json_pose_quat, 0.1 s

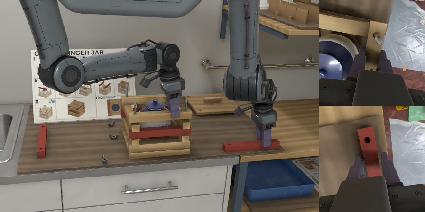R 388 -457 40, 4 -17 -98, -97 -26 1, 36. L 317 -119 167, 4 -17 -98, -97 -26 0, 25. Base. Camera -885 -87 680, 92 1 -38, 3 -100 4
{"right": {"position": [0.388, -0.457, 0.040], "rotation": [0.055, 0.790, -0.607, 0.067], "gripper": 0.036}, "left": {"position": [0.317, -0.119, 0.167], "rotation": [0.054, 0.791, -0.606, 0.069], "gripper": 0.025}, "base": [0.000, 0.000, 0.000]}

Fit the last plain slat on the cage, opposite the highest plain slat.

{"right": {"position": [0.389, -0.457, 0.032], "rotation": [0.054, 0.790, -0.607, 0.068], "gripper": 0.000}, "left": {"position": [0.317, -0.119, 0.159], "rotation": [0.053, 0.791, -0.606, 0.068], "gripper": 0.036}}
